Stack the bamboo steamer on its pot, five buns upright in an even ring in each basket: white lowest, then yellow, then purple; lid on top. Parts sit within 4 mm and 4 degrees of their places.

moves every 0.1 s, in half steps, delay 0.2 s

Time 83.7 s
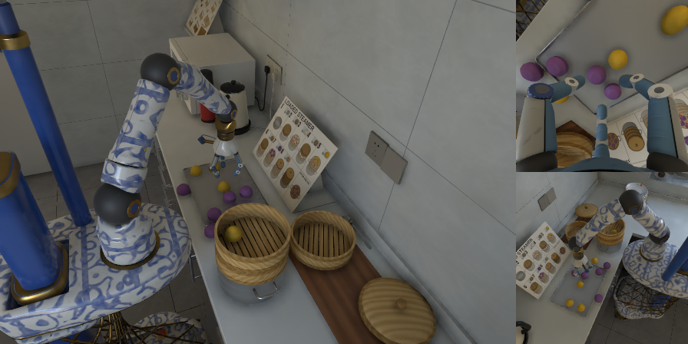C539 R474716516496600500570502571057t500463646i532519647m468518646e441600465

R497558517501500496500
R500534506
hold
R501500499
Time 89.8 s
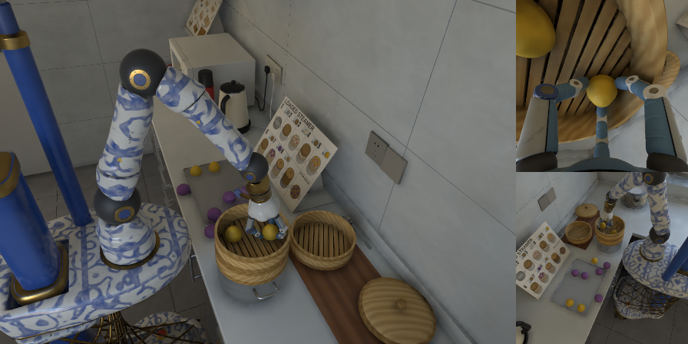C539 R513701428521597508590477536045t500469646i526516647m473515647e442583426

hold
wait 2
R494470497t500499500
R489440497t500497500i502501500m498501500
R476418504501504501500t500496500i503502500m496502500
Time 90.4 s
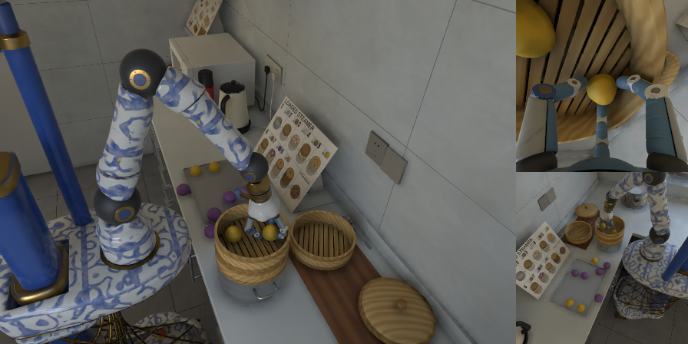C539 R513701428521597508590477536049t500467646i528517647m472516647e442583426

R469416520500508506500t500497500i503502500
R462444550499510507500t500499500m498502500
R461478579499510510500
R459504595499510510500i501500500
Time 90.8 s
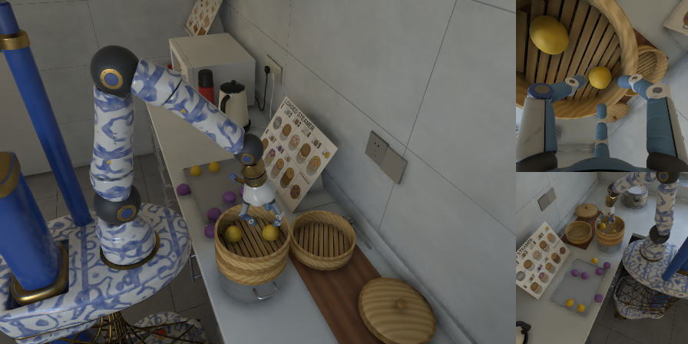C539 R509686430520598508592478534056t500463646i531518647m469517647e429579418

R461516599500512508500
R461522599500512508500
R461524599500512508500
R462534595500510508500
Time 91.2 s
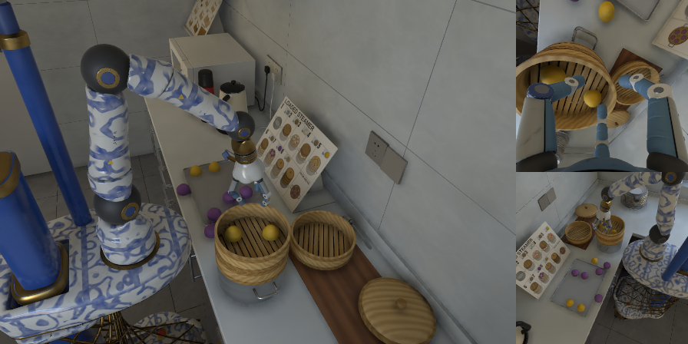C539 R500685448515599506595484526057t500463646i532519647m468519647e427578420

R465548586500510508500
R476570564500512508500
R486592540499512507500
R494606517500510506500
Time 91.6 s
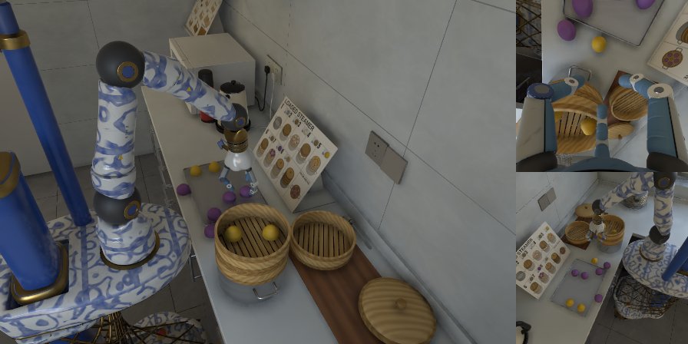C539 R492692468510599503598490518057t500463646i532518647m468519647e431580431

R499608504501510507500
R501606496501512507500
R501602496500512506500
R501586499499508504500
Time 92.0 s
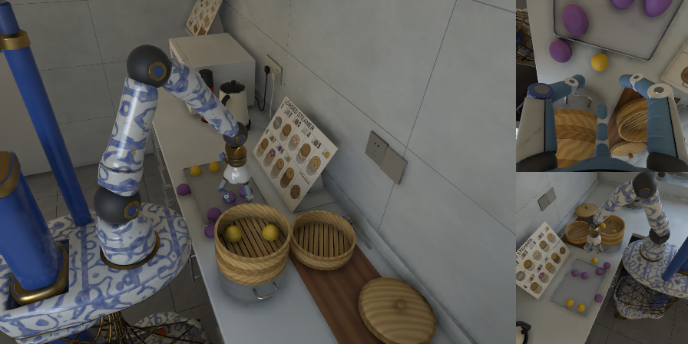C539 R490710473505600501599495511057t500463646i532518647m468519647e442588446

R501566499499506504500
R501536496
R500512497
R499500499501500499500
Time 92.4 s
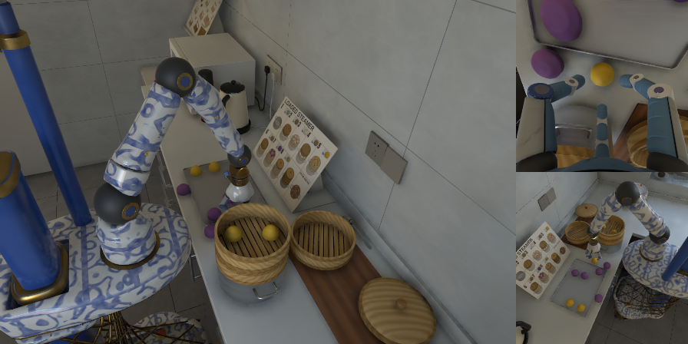C539 R490732473500600500600500503057t500463646i532518647m468519647e453598455

R500498500
R500502500
R500520503
R499540504t500502500i497498500m503498500
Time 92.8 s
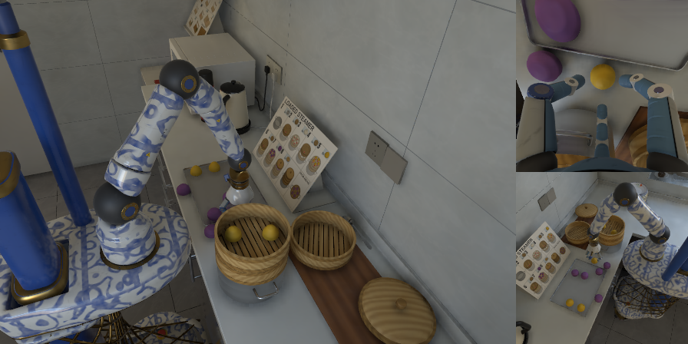C539 R489733473500600500600500503057t500463646i532518647m468519647e454599455

R500546503t500508500i493496500m508495500
R500538500t500506500i495497500m505497500
R499520499t500504499i494497498m506497498
Rt500505498i492496497m507496497
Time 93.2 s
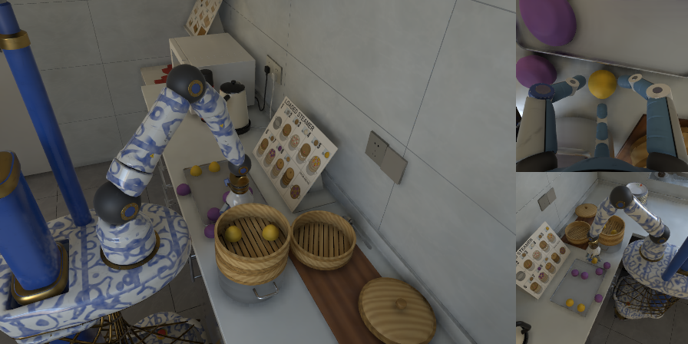C539 R489740473500600500600500503051t500466646i529517647m471517647e458604458

Rt500506499i493496498m507496498
R500500500t500505499
hold
hold
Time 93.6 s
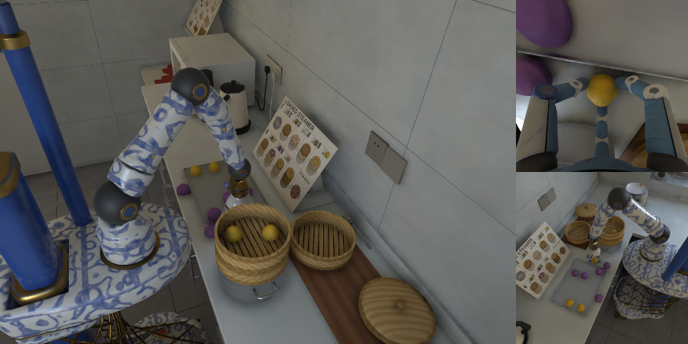C539 R489743473500600500600500503042t500471646i525515646m475514646e459605459

R500474500i494496498
R500446500
R500418500499502501500e445452482
R500400497496502504500
R500390494493502504500
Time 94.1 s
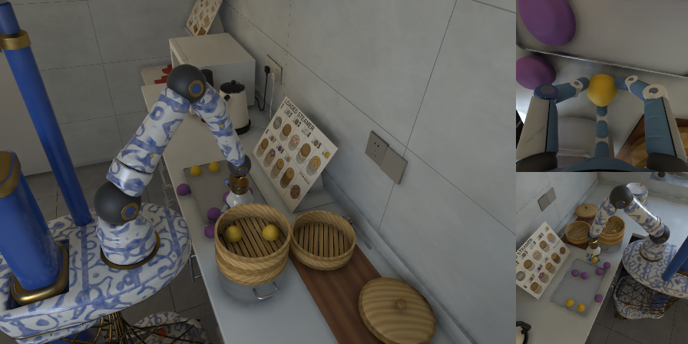C539 R489737473500600500600499503042t500471646i525515646m475514646e456602457

R503388489493502504500
R503390483493502504500
R504390473492502506500
R504396459492502506500
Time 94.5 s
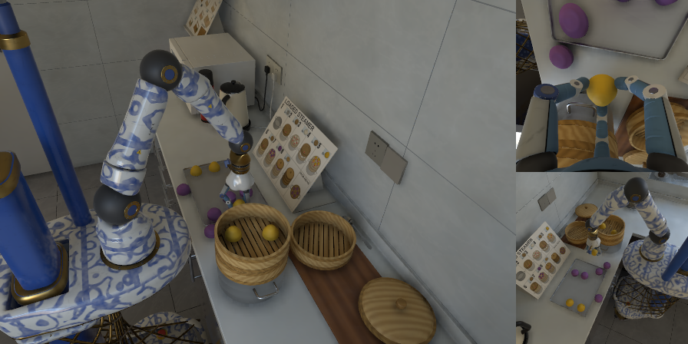C539 R489715472498600497600502501042t500471646i525515646m475514646e443591449

R505402446493502504500
R507416428490504504500
R508434415490504504500
R511456401492502506500
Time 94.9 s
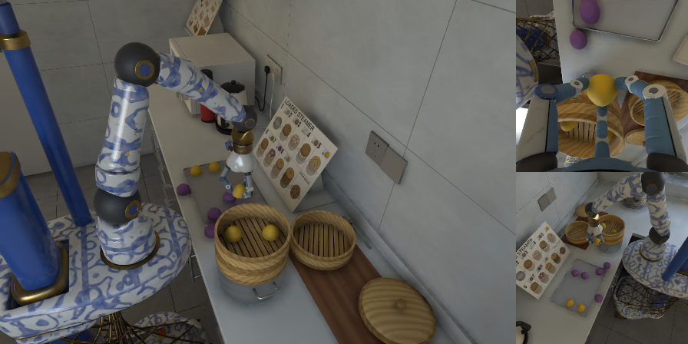C539 R490693464495600493600505500042t500471646i525515646m475514646e435583437

R509476391492502506500
R509494388492502506500
R509502388492502503500
R511510390492502503500
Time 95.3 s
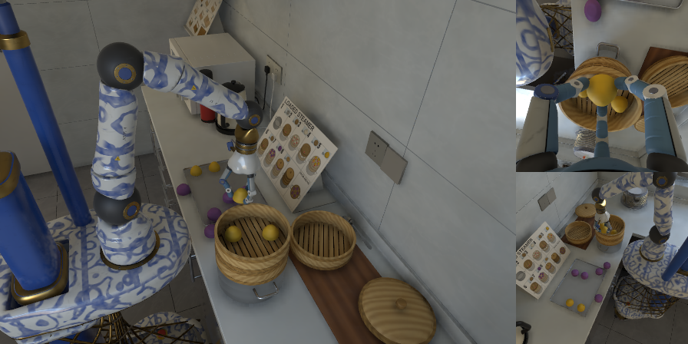C539 R492683444492599488600508498042t500471646i525515646m475514646e431580426

R509516394492502503500
R508526418493502504500
R505532443494502503500
R503522472496500501500
